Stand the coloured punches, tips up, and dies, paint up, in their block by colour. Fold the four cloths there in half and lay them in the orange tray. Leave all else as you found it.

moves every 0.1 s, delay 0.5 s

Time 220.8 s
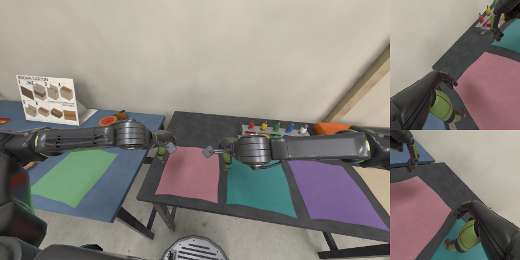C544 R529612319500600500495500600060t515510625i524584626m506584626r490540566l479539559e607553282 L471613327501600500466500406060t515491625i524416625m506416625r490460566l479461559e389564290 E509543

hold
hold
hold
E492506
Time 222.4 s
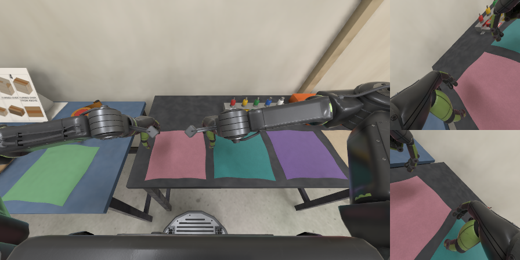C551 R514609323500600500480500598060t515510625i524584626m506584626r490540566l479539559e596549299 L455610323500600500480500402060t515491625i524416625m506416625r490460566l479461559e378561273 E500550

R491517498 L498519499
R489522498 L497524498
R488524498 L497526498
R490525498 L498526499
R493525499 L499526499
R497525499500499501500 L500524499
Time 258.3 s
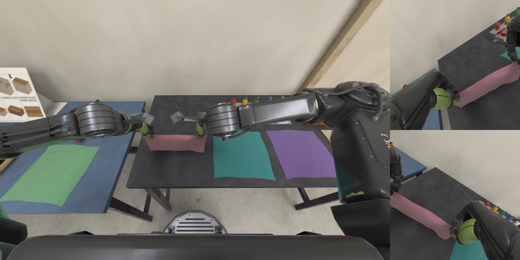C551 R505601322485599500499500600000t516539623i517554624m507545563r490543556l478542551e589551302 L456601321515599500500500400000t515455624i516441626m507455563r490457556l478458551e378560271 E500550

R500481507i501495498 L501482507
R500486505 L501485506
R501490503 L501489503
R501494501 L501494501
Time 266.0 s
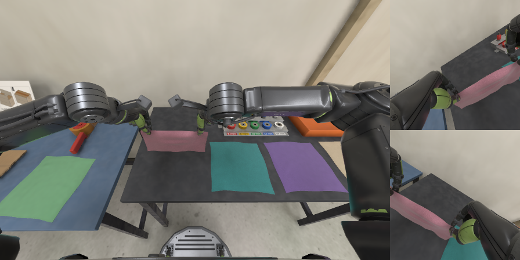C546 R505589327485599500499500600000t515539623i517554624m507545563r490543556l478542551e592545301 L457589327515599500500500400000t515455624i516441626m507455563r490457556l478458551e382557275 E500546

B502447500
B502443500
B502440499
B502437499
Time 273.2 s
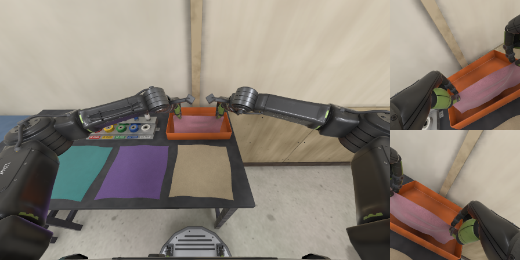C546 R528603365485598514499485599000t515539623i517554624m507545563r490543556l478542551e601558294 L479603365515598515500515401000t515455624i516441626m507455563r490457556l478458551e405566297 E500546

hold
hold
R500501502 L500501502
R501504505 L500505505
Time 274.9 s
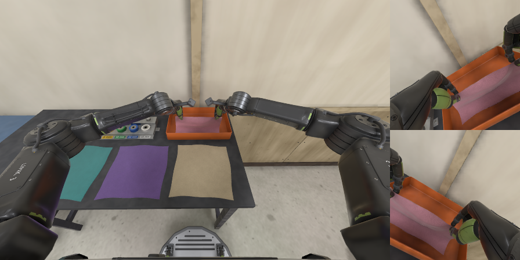C546 R528614376485598514499485599000t515539623i517554624m507545563r490543556l478542551e596563297 L480614376515598515500515401000t515455624i516441626m507455563r490457556l478458551e410571299 E500546

R500509510 L500510510
R500510511 L500510511
R500510511 L500509511
R500509511 L500509510
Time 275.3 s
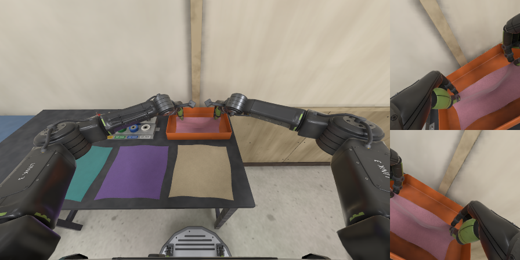C546 R528618380485598514499486599000t515539623i517554624m507545563r490543556l478542551e593566299 L480618380515598515500515401000t515455624i516441626m507455563r490457556l478458551e414573300 E500546

R500509510 L500510510
R499509510 L501510510e513502504
R500509511 L500510510e513501504
R500510511 L500509511
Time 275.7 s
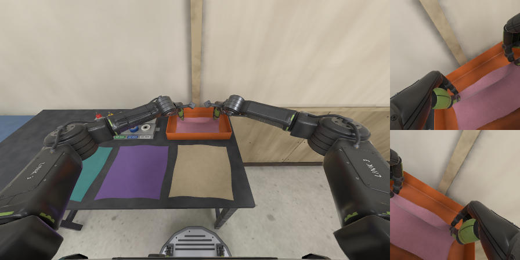C546 R528623385485598514499486599000t515539623i517554624m507545563r490543556l478542551e589568300 L480623385515598515500515401000t515455624i516441626m507455563r490457556l478458551e417576301 E500546

R500510510 L500510510
R499507507 L500507507500500500500
R500503504 L500504504
R500501502 L500501502
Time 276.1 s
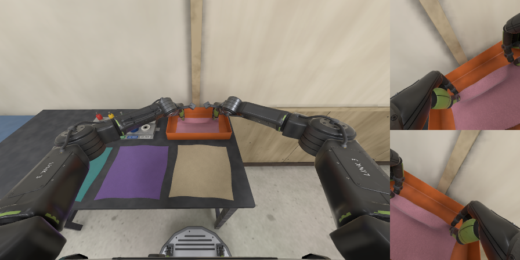C546 R528628390485598514499486599000t515539623i517554624m507545563r490543556l478542551e584570302 L480628390515598515500515401000t515455624i516441626m507455563r490457556l478458551e422577302 E500546

hold
hold
hold
hold
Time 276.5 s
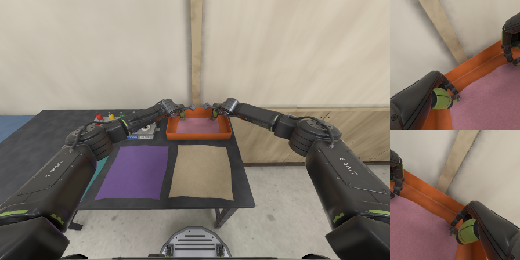C546 R528632395485598514499486599000t515539623i517554624m507545563r490543556l478542551e580572303 L480632394515598515500515401000t515455624i516441626m507455563r490457556l478458551e426578303 E500546

hold
L499498498
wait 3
R498499498t500504499i500497499 L499500499t500493498i501509497r500500501l500500501
R497499498t500496500i499505500m499499504r500498502l501499503 L498501500t500504500i500501499m500501505r500500503l501502502
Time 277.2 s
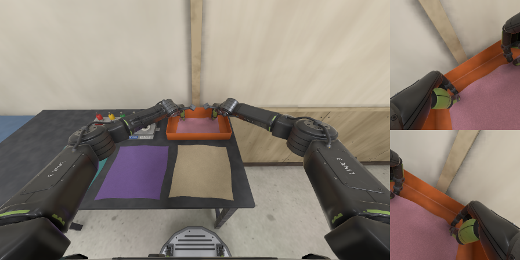C546 R528633395485598514499485599000t515539623i517554624m507545563r490543556l478542551e579573303 L480633395515598515500515401000t515455624i516441626m507455563r490457556l478458551e426578303 E500546

Rt500487501i499513501m499499509r500498507l501498507 L498500500t500518501i500491500m500503507r500502508l501501505
R499499499t500483502i499516502m500499506r500498509l500498505 L499499500t500521500i500488500m500501506r500502505l500502505
R500499500m500500503 Lt499519499i499488500l500501503
Rm500500502r500501503l500500502 L500498500t499510499i499494500m500500502r500500502l500500502
R500498500t500498500i499502500r500500501 L500498500t500504500m500500502l500500502
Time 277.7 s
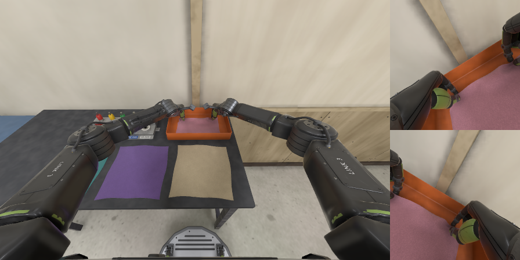C546 R527633395485598514499485599000t515539623i517555624m507545564r490542557l478541552e579573303 L479633395515598515500515401000t515456625i516441626m507455564r490457557l478458552e426578303 E500546

R500497500m500500502r500500501 L500498500m500500502
R500496500m500500502l500500501 L500497500m500500502r500500502l500500502
R500496500m500500502 L500496500m499500502
R500494499 L500494499m499500502l501500501
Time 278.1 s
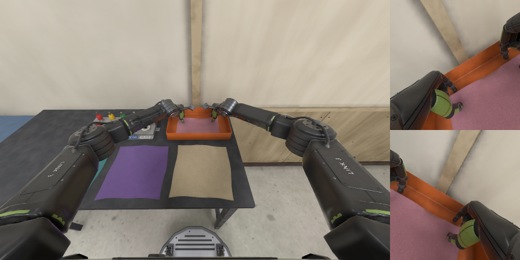C546 R527633396485598514499485599019t515523625i516570626m506544570r490540565l478539557e579573303 L479633395515598515500515401019t515477624i515429625m507457570r490459562l478460556e427578303 E500546

R500491498 L500491498r500501501l501501501
R500486498 L500486498m500499501
R500482498 L500482497
R500479496 L499479496
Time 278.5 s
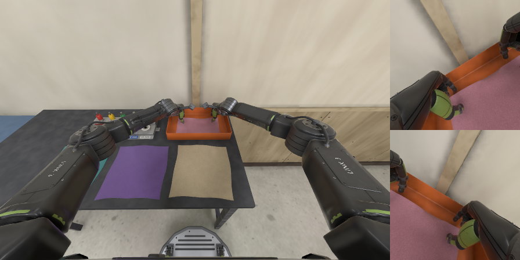C546 R527632396485598514499485599020t515523624i515571626m506543573r490540566l478539559e578572303 L479632396515598515500515401020t515478625i515429625m507457573r490459565l478460559e427578303 E500546

R500477495 L499478496
R500478495 L500478496
R500482495 L500482495
R500489497 L499488497
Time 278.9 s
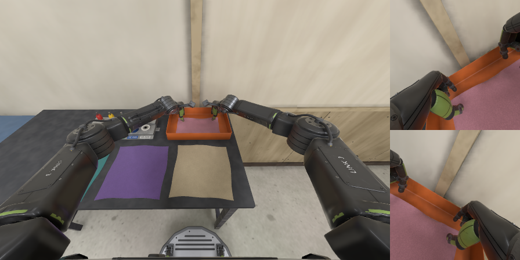C546 R527626396485598514499485599020t515523624i515571626m506543574r490540566l478539559e580570303 L479626396515598515500515401020t515478625i515428625m506457574r490460566l479461560e426576304 E500546

hold
hold
hold
hold
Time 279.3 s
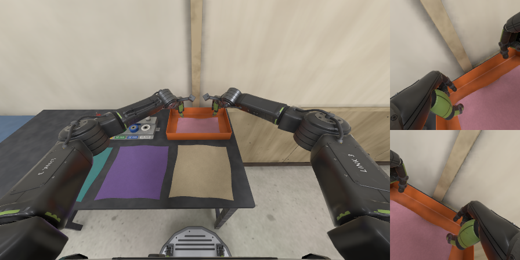C546 R527619395485598515500485599020t515523624i515571626m506543574r490540566l478539559e582565303 L479619395515598515500515401021t515478625i515428625m506456574r490460566l479461560e423573304 E500546

hold
R500494492t500489500i500511500 L500495492t500511500i500489500e496495500
R501489485t500482500i500517500 L500490486t500517500i500483500
R502486478t500484500 L501486479
R502487473 L501486474
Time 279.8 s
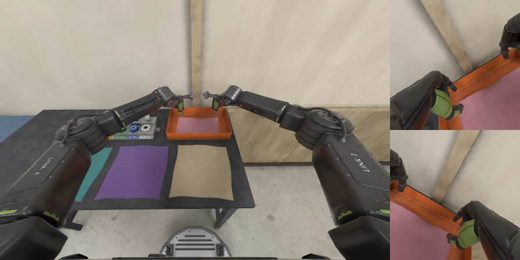C546 R527618394485598514499485599020t515523624i515571626m506543574r490540566l478539559e582565303 L479618394515598515500515401021t515478625i515428625m506456574r490460566l479461560e423572304 E500546

R502490469499500500500 L501489471499500500500
R502494468498500500500 L501492471498501500500
R502497468497501500500 L501496470497501500500
R503499468497501500500 L500499469497501500500
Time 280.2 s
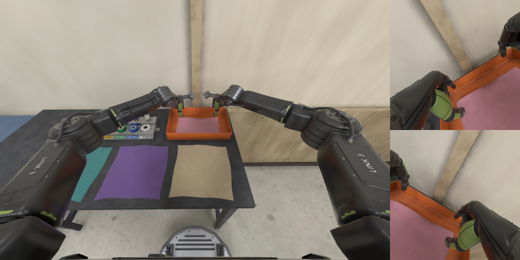C546 R528614389485598515500485599042t515508625i515586626m506544574r490540566l478539559e587563301 L479615389515598515500515401042t515492625i515414626m506456574r490460566l479461560e419570303 E500546

R502500467497501500500 L500500468497501500500e489498495
R502500467497500500500 L501499468497501500500e489496495
R502500467497500500500 L501499469497501500500
R503500467497501500500e511495492 L501500469497501500500
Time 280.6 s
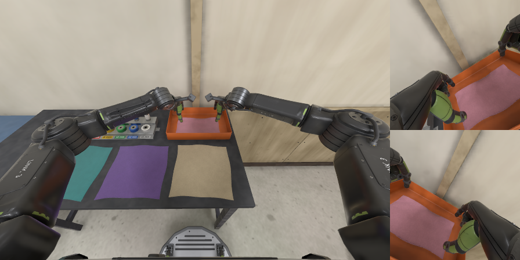C546 R529612376485598513500487599046t515505625i515588626m506544574r490540566l478539559e596561297 L480612377515598513500513401046t515495625i515412625m506456574r490460566l479461560e412569300 E500546

R502500467497501500500 L501500468497501500500
R502500467497500500500 L501500468
R502502468497500500500 L501501469497501500500
R502504468497501500500 L500503470497501500500
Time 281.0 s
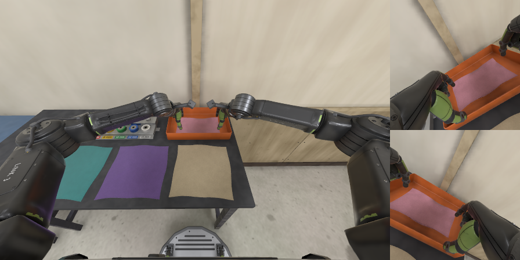C546 R530612362485598510501490600046t515505625i515588626m506544574r490540566l478539559e602561293 L481612364515598509498509400046t515495625i515412625m506456574r490460566l479461560e406569298 E500546

R501506468497501500500 L500506470497501501500
R501508469497501500500 L500509471e495502496
R500511469497501500500 L500510471498501500500
R500512470 L500511471497501500500
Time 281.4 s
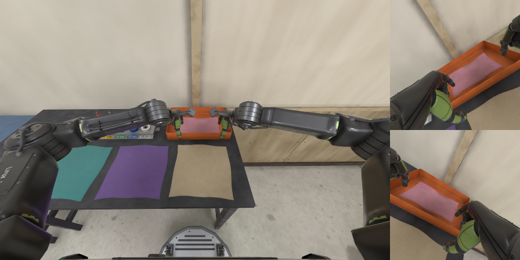C546 R531612349485599506502494600046t515505625i515588626m506544574r490540566l478539559e608560289 L481612350516599505497506400046t515495625i515412625m506456574r490460566l479461560e402570295 E500546

R500513470498501500500 L500513472497501500500
R500513470497501500500 L499513472498501500500
R500514471497501500500 L499514473498501500500
R499515473498501500500 L500515475498501500500
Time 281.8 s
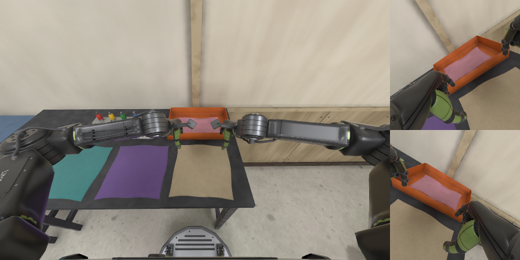C546 R531616335484599503504498600046t515505625i515588626m506544574r490540566l478539559e611562286 L482616338515599502496503400046t515495625i515412625m506456574r490460566l479461560e399571293 E500546

R500518476 L500518478498501500500e499508496
R500520480499500500500 L500520481
R500518486 L500518487
R499514492 L500513493
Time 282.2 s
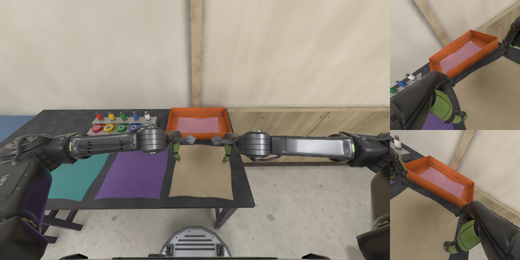C546 R531622323484599500505501600046t515505625i515588626m506544574r490540566l478539559e612566283 L482623326515599498495499400046t515495625i515412625m506456574r490460566l479461560e398576291 E500546

R499507496 L500507497
R500502498
hold
hold
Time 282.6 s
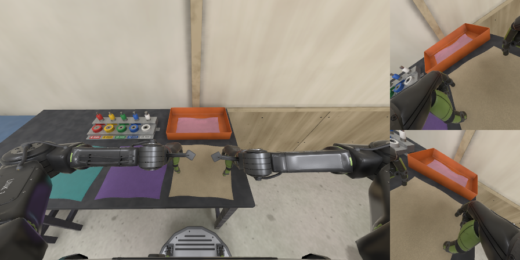C546 R531631315484599498506503600046t515505625i515588626m506544574r490540566l478539559e613571282 L482631319515599496494497400046t515495625i515412625m506456574r490460566l479461560e397580289 E500546

R499500500 L500500499
R499501501 L500501499501500500500
R499503502501500499500 L501503500
R500504503 L501503500501500500500
R500504503501500500500 L501504500
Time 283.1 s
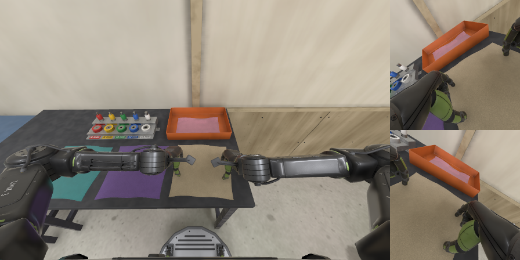C546 R531633314484599498506503600046t515505625i515588626m506544574r490540566l478539559e613572282 L482633318515599496494497400046t515495625i515412625m506456574r490460566l479461560e397581288 E500546

R499504501 L501504499
R499503500 L500503499
R500502500
L500500499501500500500
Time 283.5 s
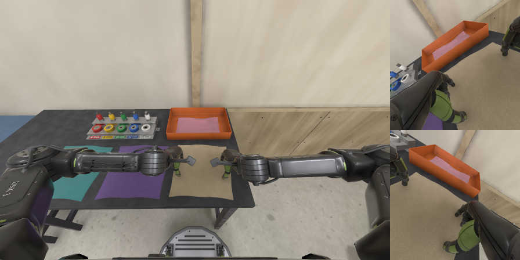C546 R531634315485599499506502600046t515505625i515588626m506544574r490540566l478539559e612573282 L482634318515599497494498400046t515495625i515412625m506456574r490460566l479461560e398582288 E500546

L500500499
hold
Ri500501499
hold
